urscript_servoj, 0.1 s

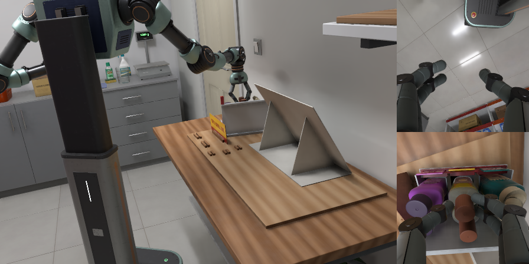R joints 30 26 57 20 -90 56, 542 -475 169, -1 -5 -100, 35 -94 4, 26, tips 0 -22 146, 12 20 146, -12 21 147. L joints -36 38 140 30 -96 28, 233 299 216, 0 0 -100, -100 0 0, 49, tips 0 34 146, 12 -33 147, -12 -33 147. Torso joints 917. Base. Camera -1241 -839 667, 89 30 -34, 29 -95 -10
servoj([0.5205, 0.4543, 1.0024, 0.3437, -1.5680, 0.9767]) # right
rq_move(203) # right
set_thumb([0.000, -0.022, 0.146]) # right
set_index([0.012, 0.020, 0.146]) # right
set_middle([-0.012, 0.021, 0.147]) # right
servoj([-0.6345, 0.6610, 2.4347, 0.5170, -1.6671, 0.4880]) # left
rq_move(155) # left
set_thumb([0.000, 0.034, 0.146]) # left
set_index([0.012, -0.033, 0.147]) # left
set_middle([-0.012, -0.033, 0.147]) # left
set_torso([0.917])
set_base([0.000, 0.000, 0.0000])

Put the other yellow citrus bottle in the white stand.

servoj([0.5197, 0.4545, 1.0037, 0.3440, -1.5683, 0.9771]) # right
rq_move(164) # right
set_thumb([0.000, -0.032, 0.146]) # right
set_index([0.012, 0.031, 0.146]) # right
set_middle([-0.012, 0.034, 0.146]) # right
servoj([-0.6352, 0.6627, 2.4353, 0.5179, -1.6662, 0.4893]) # left
set_base([0.000, 0.000, 0.0003])
